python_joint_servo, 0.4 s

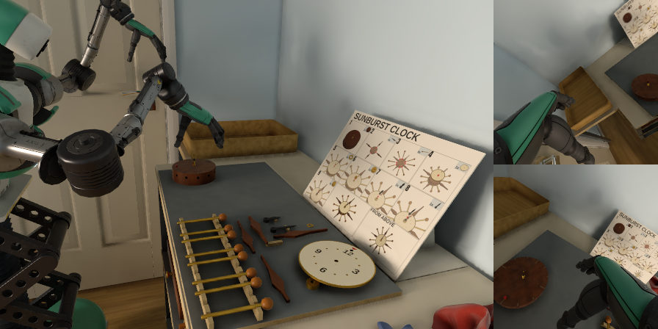R joints 92 39 -63 109 58 -88 65, 563 -65 170, -1 16 -99, 100 0 -1, 96, tips 15 -12 123, 21 106 124, 4 106 125, -13 107 122, -28 104 102. L joints 108 68 -38 105 84 -113 30, 451 346 374, 0 0 -100, -100 0 0, 96, tips 15 12 123, 21 -106 124, 4 -106 125, -13 -107 122, -28 -104 102. Torso joints 163. Base. Camera 399 -1017 457, 29 89 -34, 95 -30 3
right.servo_j([1.610, 0.683, -1.092, 1.907, 1.017, -1.544, 1.140])
right.gripper.move(0.096)
right.move_thumb(0.015, -0.012, 0.123)
right.move_index(0.021, 0.106, 0.124)
right.move_middle(0.004, 0.106, 0.125)
right.move_ring(-0.013, 0.107, 0.122)
right.move_little(-0.028, 0.104, 0.102)
left.servo_j([1.877, 1.189, -0.669, 1.832, 1.458, -1.973, 0.526])
left.gripper.move(0.096)
left.move_thumb(0.015, 0.012, 0.123)
left.move_index(0.021, -0.106, 0.124)
left.move_middle(0.004, -0.106, 0.125)
left.move_ring(-0.013, -0.107, 0.122)
left.move_little(-0.028, -0.104, 0.102)
torso.move(0.163)
base.move(0.000, 0.000, 0.000)

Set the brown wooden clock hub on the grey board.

right.servo_j([1.609, 0.684, -1.091, 1.908, 1.018, -1.544, 1.141])
left.servo_j([1.878, 1.189, -0.669, 1.833, 1.457, -1.973, 0.527])
base.move(0.003, 0.013, -0.002)
